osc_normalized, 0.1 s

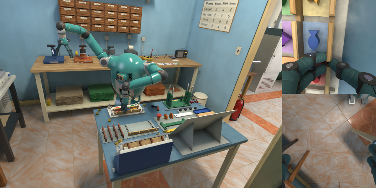R 373 -482 407, 0 0 -100, 0 100 0, 126, tips 0 -75 146, 12 74 147, -12 74 147. L 489 125 46, -6 -4 -100, 81 58 -8, 1, tips 0 8 144, 12 -10 146, -12 -10 146. Base. Camera 1600 472 805, -88 -17 -45, -24 97 9

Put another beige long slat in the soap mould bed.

[0.000, 0.000, 0.000, 0.000, 0.000, 0.000, -1.00, 0.000, 0.000, 0.000, 0.000, 0.000, 0.000, 0.000, 0.000, 0.000, 0.000, 0.000, 0.000, 0.000, 0.000, 0.000, 1.00, 0.000, 0.083, 0.050, 0.000, -0.064, 0.035, 0.000, -0.063, 0.034, 0.000, 0.000, 0.000]
